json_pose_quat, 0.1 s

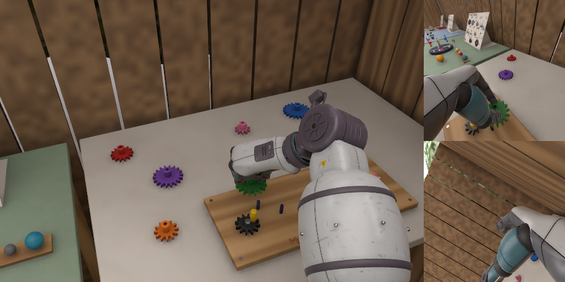R 622 -75 348, 30 95 10, 95 -30 6, 119, tips 21 -14 152, 30 130 154, 6 130 155. L 576 334 105, 40 -8 -91, -17 -99 1, 4, tips 21 -41 153, 24 -75 155, 9 -56 78. Camera 8 508 667, 78 -12 -62, -17 -98 -2
{"right": {"position": [0.622, -0.075, 0.348], "rotation": [0.420, -0.529, -0.414, -0.610], "gripper": 0.119, "thumb": [0.021, -0.014, 0.152], "index": [0.030, 0.130, 0.154], "middle": [0.006, 0.130, 0.155]}, "left": {"position": [0.576, 0.334, 0.105], "rotation": [0.022, 0.975, -0.081, 0.205], "gripper": 0.004, "thumb": [0.021, -0.041, 0.153], "index": [0.024, -0.075, 0.155], "middle": [0.009, -0.056, 0.078]}}

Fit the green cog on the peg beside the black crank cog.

{"right": {"position": [0.623, -0.074, 0.348], "thumb": [0.021, -0.013, 0.152]}, "left": {"position": [0.556, 0.323, 0.098], "rotation": [0.022, 0.976, -0.087, 0.200], "gripper": 0.000, "thumb": [0.022, -0.051, 0.150], "index": [0.025, -0.065, 0.152]}}
